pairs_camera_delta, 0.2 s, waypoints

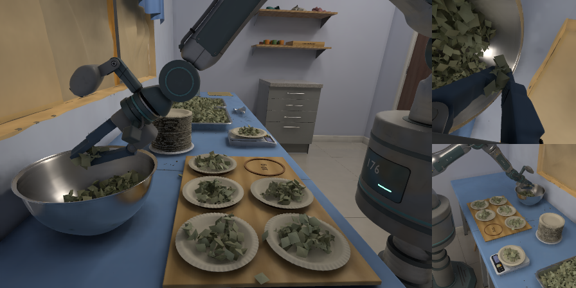R -270 21 483, -81 57 10, -57 -75 -34, 6. Base. Camera 342, 3 -94 -33

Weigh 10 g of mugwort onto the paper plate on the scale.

position x=+4 y=+9 z=+5 grip=+7 | base forward=+0 left=+0 turn_left=+0.0
